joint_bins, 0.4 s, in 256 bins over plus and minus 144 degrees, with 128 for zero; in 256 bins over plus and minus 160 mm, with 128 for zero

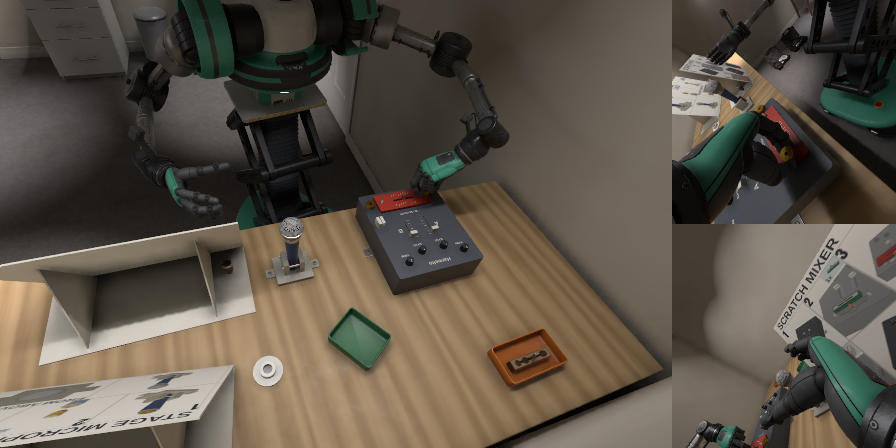R joints -37 26 32 127 141 -32 -4, 393 -299 213, 45 88 16, 89 -46 0, 96, tips 15 -12 123, 21 106 124, 4 106 125, -13 107 122, -28 104 102. L joints 85 49 -82 76 119 -83 -91, 515 209 101, 2 -1 -100, 40 92 0, 17, tips 16 -30 124, 24 -62 126, 6 -62 124, -10 -42 56, -22 -41 51. Torso joints 219. Base. Camera 979 -385 744, -54 37 -76, 48 87 8

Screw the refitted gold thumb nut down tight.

128 128 128 128 128 128 128 255 128 128 128 128 128 128 128 128 128 128 128 128 128 128 128 132 119 123 118 126 114 105 8 128 139 132 130 120 131 127 124 130 128 128 128 128 128 128 127 128 128 128
